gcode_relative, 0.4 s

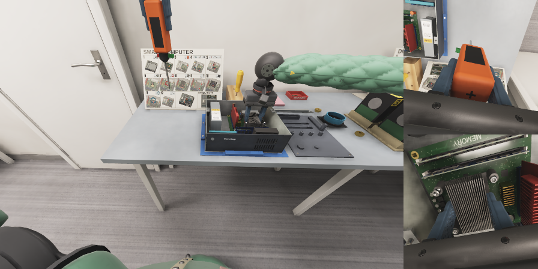R 656 -136 54, 0 0 -100, -11 99 0, 48. L 581 194 373, 0 -1 -100, 1 100 -1, 42. Base. Camera 144 13 394, 74 11 -67, 15 -99 0

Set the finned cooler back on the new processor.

T1 G91 G1 X0.0 Y0.0 Z-3.5 A0.0 B0.0 C0.0 S41.6
T2 G91 G1 X0.0 Y0.0 Z0.0 A0.0 B0.0 C0.0 S31.5
